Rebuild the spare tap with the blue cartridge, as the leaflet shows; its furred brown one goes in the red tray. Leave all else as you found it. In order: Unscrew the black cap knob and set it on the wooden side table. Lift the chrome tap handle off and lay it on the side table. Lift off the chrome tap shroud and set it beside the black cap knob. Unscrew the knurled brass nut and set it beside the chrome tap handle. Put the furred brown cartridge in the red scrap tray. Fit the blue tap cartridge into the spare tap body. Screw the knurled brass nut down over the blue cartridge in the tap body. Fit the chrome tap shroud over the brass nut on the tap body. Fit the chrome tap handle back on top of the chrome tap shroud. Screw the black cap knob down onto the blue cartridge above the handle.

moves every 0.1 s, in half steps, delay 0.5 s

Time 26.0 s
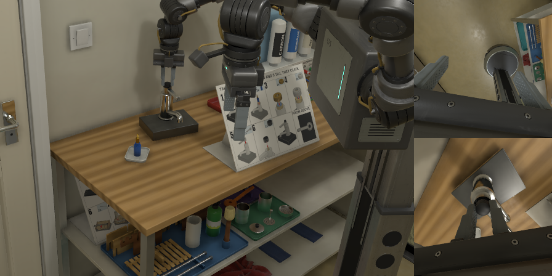C530 R479725735500600500599500517022e534628741 L523634498500600500487500599110e585568496

hold
hold
R500498500500508500500
R500498500500546500500
R500500500500588500500
R501500501500610500500
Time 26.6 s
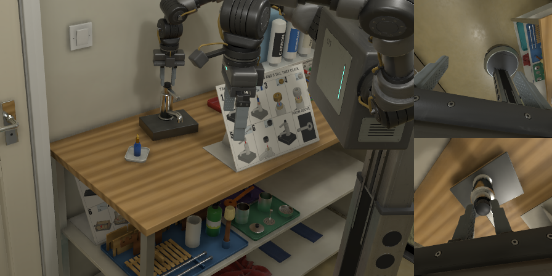C530 R479725735500600500598500519033e534628741 L523634498500600500487500599110e585568496

R501500501500614500500
R500500500500616500500
R500500500501616499500
R500500500501614499500
R500500497500614500500
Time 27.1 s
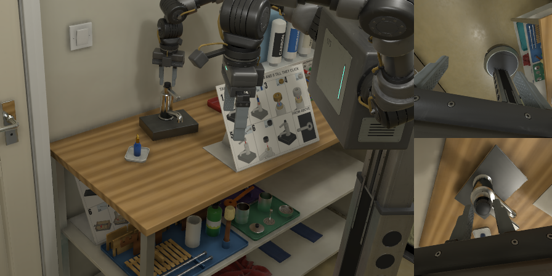C530 R479725736500600500595500468033e535630743 L523634498500600500487500599110e585568496

R501500499500614500500
R500500500500616500500e500500500
R501500501500614500500
R500498500500616500500e501498501
R500500500500614500500
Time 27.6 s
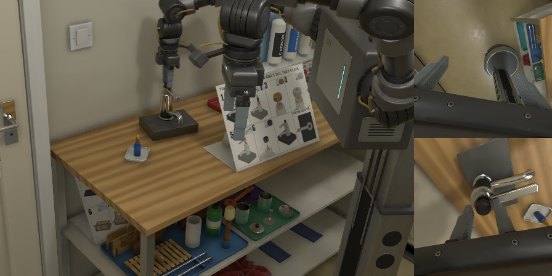C530 R479725735500600500520500402033e535635744 L523634498500600500487500599110e585568496

R499500499501614499500e496496498
R500500500501616499500
R500498500500614500500e501500501
R503500500500616500500e503500503
R500500500500616500500e500496500
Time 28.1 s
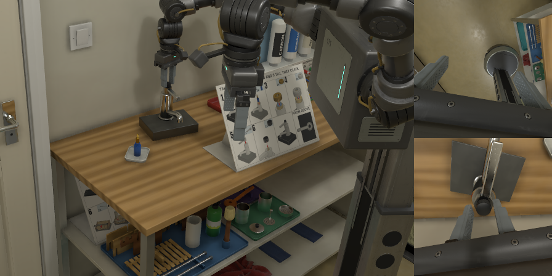C530 R479725735500600499426499433033e536636744 L523634498500600500487500599110e585569496

R500500500500614500500e499494496
R500500500500614500500
R499498499500616500500e500500500
R501500501501610499500
R500500500500568500500
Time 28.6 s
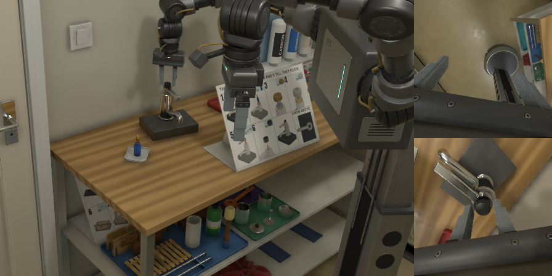C530 R479725735500600500405500530033e536636744 L523634498500600500487500599110e585568495

R501500499500526500500
R501500499500504500500
R500500500500500500467
R500500500
hold
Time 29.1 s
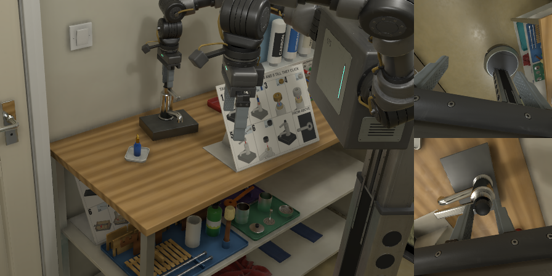C530 R479725735500600500465500594033e536636744 L523634498500600500487500599110e585568495

hold
hold
hold
R500498500500492500500
R500498500500454500500e499488499
